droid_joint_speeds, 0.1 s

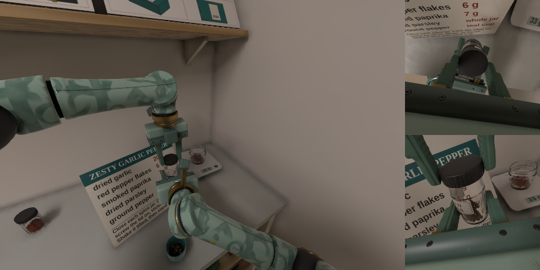R joints 47 7 -60 109 136 83 29, 563 51 157, 93 27 -23, 28 -96 0, 42. L joints 121 10 -108 68 148 -105 109, 555 47 223, 1 0 -100, 37 -93 0, 46. Torso joints 305. Base. Camera 170 -11 509, 87 -10 -48, -12 -99 0

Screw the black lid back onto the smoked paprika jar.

[0.00, 0.00, 0.00, 0.00, 0.00, 0.00, 0.00, 0.70, -0.09, 0.01, 0.03, 0.02, -0.11, 0.04, -0.16, 0.67, 0.000, 0.000, 0.000, 0.00]
